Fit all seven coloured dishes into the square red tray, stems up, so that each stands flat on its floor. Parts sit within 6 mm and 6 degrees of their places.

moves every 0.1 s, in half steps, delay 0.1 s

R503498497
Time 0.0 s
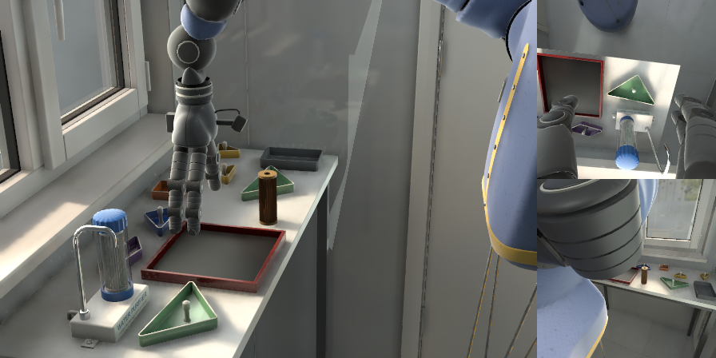C522 R469631548500600500479500402152t500408677i515590678m485590678e512513644

B500504500
B501514500
B502527500
R498500491 B502539500
B502550500
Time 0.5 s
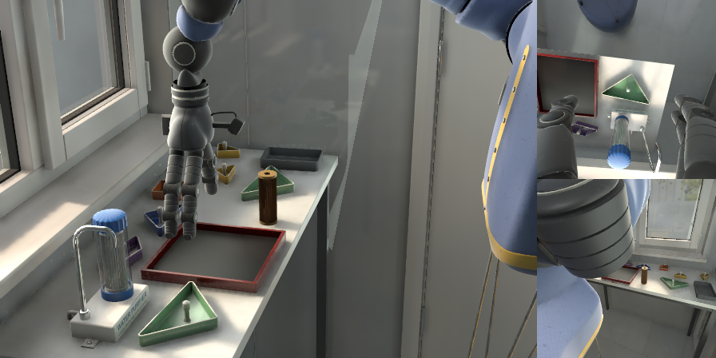C522 R467631541500600499479499402152t500408677i515590678m485590678e510513638

B503558500
B504563501
B504564501
B503563501
B503557500
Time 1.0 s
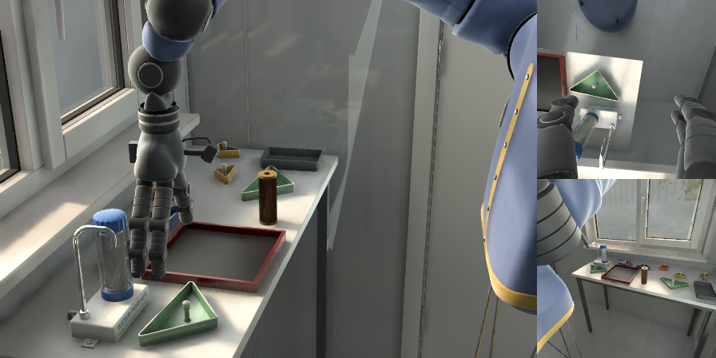C522 R459631510500600500479500402152t500408677i515590678m485590678e502513609

B503549500
B502538501
B501526501
hold
hold
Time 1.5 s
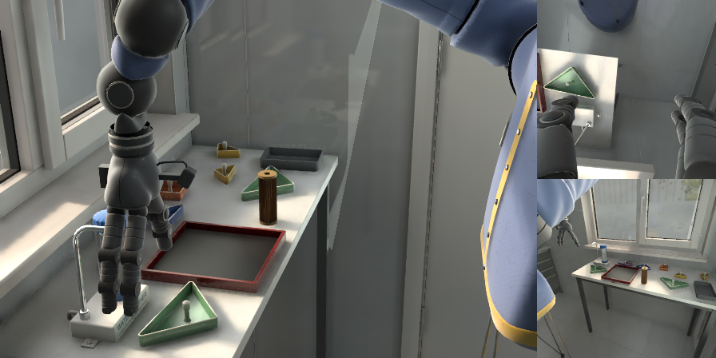C522 R453631489500600500479500402152t500408677i515590678m485590678e496513586

hold
hold
hold
R508500523500492500500t500503500i500497500m500497500
R514500558499486502500t500512500i500489500m500489500
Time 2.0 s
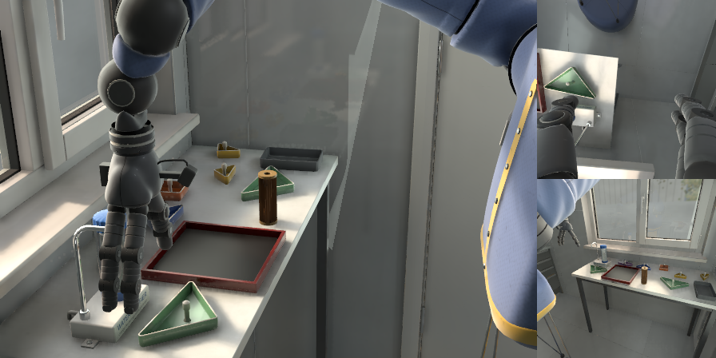C522 R454631491500600500480500402152t500408677i515590678m485590678e496513586

R520498589499482502500i500488500m500488500e523490586
R524500601499482502500t500510499i500489499m500489499e529490594
R525502605499482502500t500508499i500490499m500490499e533494601
R523502605499482502500t500507500i500489500m500489500e536498603
R524502603500482500500t500506500i500488500m500488500e538498597
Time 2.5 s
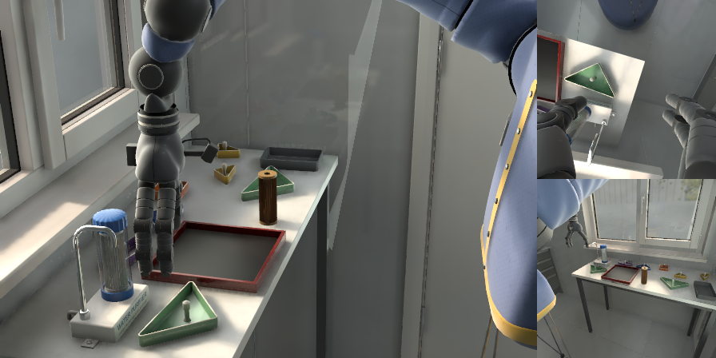C522 R459632516498600498496498400127t500424676i515573678m485573678e503510608

R526502604500482500500t500506500i500487500m500487500e543500596
R524502603500482500500t500507500i500488500m500488500e547500595
R525502605500482500500t500508500i500488500m500488500e551504594
R526502604500482500500t500508500i500488500m500488500e554504591
R524502603500482500500t500509500i500488500m500488500e556506585
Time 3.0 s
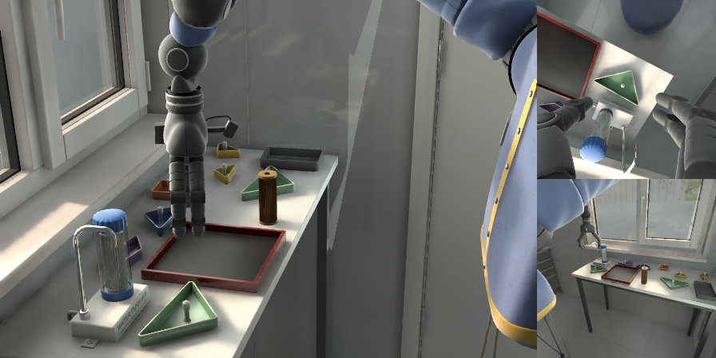C522 R465633544497600496513497401099t500434677i515555678m485555678e515510634

R524504603502482501500t500509500i500488500m500488500e555508581
R524504603502484499500t500510500i500488500m500488500e558508578
R524504603502484499500t500510500i500488500m500488500e561508574
R524504603502482499500t500510500i500488500m500488500e564510573
R524504603500482500500t500512500i500488500m500488500e568516574
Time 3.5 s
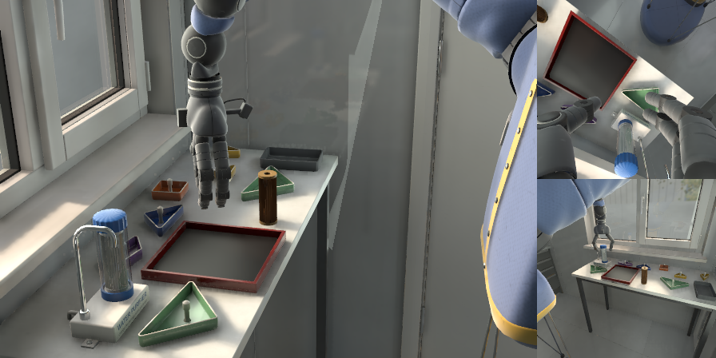C522 R472635572498600496529497404067t500448677i515538678m485538678e531511655

R523504605500482500500t500512500i500488500m500488500e569518570
R525506605502482501500t500512500i500489500m500489500e570520567
R526506604502482499500t500512500i500495500m500495500e568520560
R526508602502482499500t500512500i500496500m500496500e568522558
R524508601502482501500t500513500i500498500m500498500e570522554
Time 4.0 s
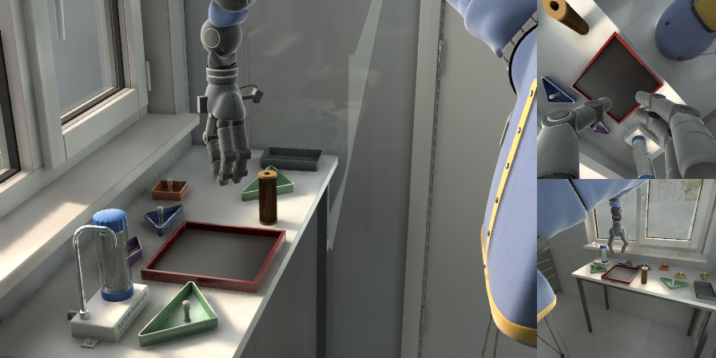C522 R477637598498600495543496410038t500464677i515524678m485524678e550515674

R524508603502482501500t500502499i500496499m500496499e570524552
R525508605502482501500t500509496i500490497m500490497e569526548
R526510604502484501500t500502500i500499500m500499500e568530545
R524510603502484499500t500510498i500496499m500496499e563528540
R524510603502482499500t500513497i500494498m500494498e564528538
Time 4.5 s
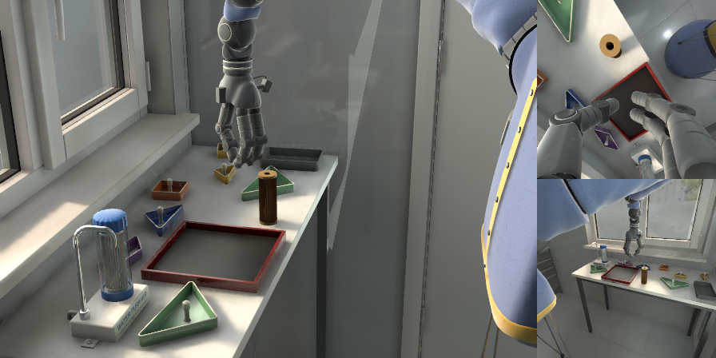C522 R484641628499600495559497419018t500476675i515518677m485518677e570521688

R524510603502482501500t500498501i500503501m500503501e561528533
R524512603502482501500t500495503i500505502m500505502e558528530
R524512603502482501500e555530527
R524520601502482501500t500498501e549534525
R525524599502482501500e545540524
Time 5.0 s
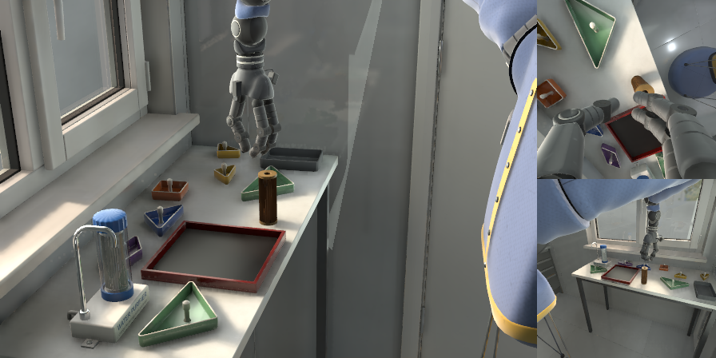C522 R490645656500600495572496430021t500477677i515521678m485521678e587529696

R524532597502482499500i500501500m500501500e538556526
R522540594502482499500e536560525
R522546594504482501500e532550520
R521548590504482501500e528550517
R520552581502482501500e523554515
